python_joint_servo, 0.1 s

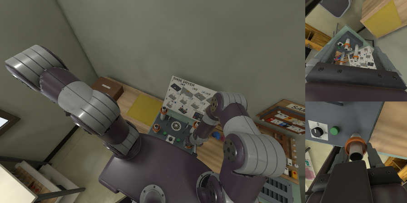R joints -20 38 56 98 -1 -12 -2, 279 -107 136, 0 0 -100, 40 -92 0, 55. L joints 85 13 37 104 22 49 -158, 144 436 353, 25 -37 -90, 82 57 -1, 94. Torso joints 906. Base. Camera 2 33 987, 47 24 -85, 45 -89 0
right.servo_j([-0.351, 0.657, 0.971, 1.716, -0.020, -0.204, -0.041])
right.gripper.move(0.055)
left.servo_j([1.486, 0.225, 0.639, 1.821, 0.379, 0.861, -2.753])
left.gripper.move(0.094)
torso.move(0.906)
base.move(0.000, 0.000, 0.000)

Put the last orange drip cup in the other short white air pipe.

right.servo_j([-0.350, 0.659, 0.971, 1.715, -0.016, -0.203, -0.046])
right.gripper.move(0.080)
